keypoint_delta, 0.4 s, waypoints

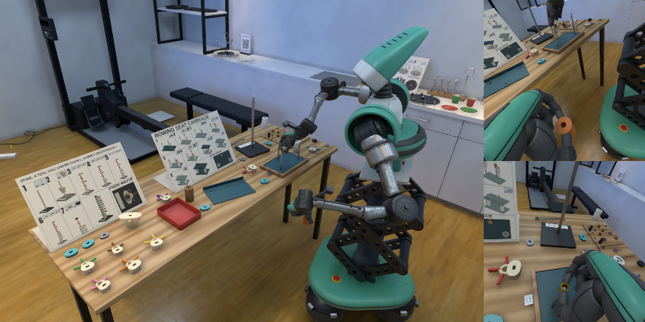R 210 813 1539, -34 94 -8, -21 0 98, 4, tips 17 33 107, 19 58 108, 6 45 63, -10 43 56, -22 42 51. L 264 863 1067, 33 94 11, 30 0 -95, 12, tips 17 -28 107, 18 -64 108, 6 -45 63, -10 -43 56, -22 -42 51. Base. Camera 940, 0 49 87, 100 -1 0

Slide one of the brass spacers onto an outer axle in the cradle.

R500570500499501504501501495t500505498i501492496m500500500r500500500l501499501 L500500500497500512504500489t500494497i501509496m500501500r500501500l500500500 B500500500
